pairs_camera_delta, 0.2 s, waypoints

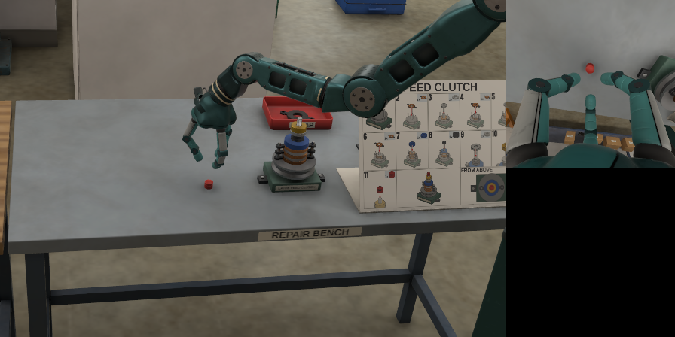R -95 -27 1926, -8 85 53, 99 11 -2, 38, tips 0 -27 152, 23 14 152, -24 14 152. Base. Camera 1087, 9 -84 -53

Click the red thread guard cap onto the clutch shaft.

position x=-2 y=+20 z=+13 rotation rx=+0.2 ry=-1.2 rz=+0.0 grip=+1 thumb thumb_x=+0 thumb_y=+0 thumb_z=+0 index index_x=+0 index_y=+0 index_z=+0 middle middle_x=+0 middle_y=+0 middle_z=+0 | base forward=+0 left=+0 turn_left=+0.0
